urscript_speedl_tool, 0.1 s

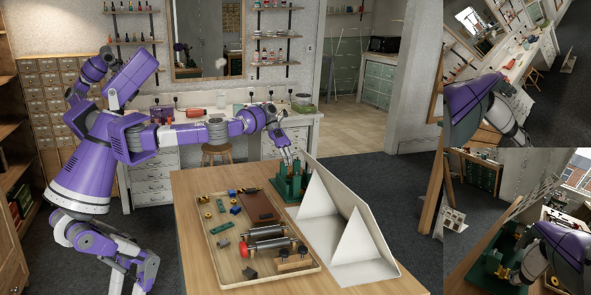R 277 596 1332, 25 97 5, 21 0 -98, 49, tips 11 20 124, 21 74 125, 4 94 126, -12 94 121. L -543 375 1857, 0 100 0, -39 0 -92, 96, tips 15 12 123, 21 -106 124, 4 -106 125, -13 -107 122. Base. Camera 1580, -1 37 93, 100 2 0

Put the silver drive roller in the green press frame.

speedl(in_tool([0.016, 0.000, -0.063, 0.00, 0.00, 0.00]), a=5) # right
rq_move(126) # right
set_thumb([0.000, 0.000, 0.000]) # right
set_index([0.000, 0.000, 0.000]) # right
set_middle([0.000, 0.000, 0.000]) # right
set_ring([0.000, 0.000, 0.000]) # right
speedl(in_tool([0.000, 0.000, 0.000, 0.00, 0.00, 0.00]), a=5) # left
rq_move(0) # left
set_thumb([0.000, 0.000, 0.000]) # left
set_index([0.000, 0.000, 0.000]) # left
set_middle([0.000, 0.000, 0.000]) # left
set_ring([0.000, 0.000, 0.000]) # left
set_base([0.000, 0.000, 0.00])
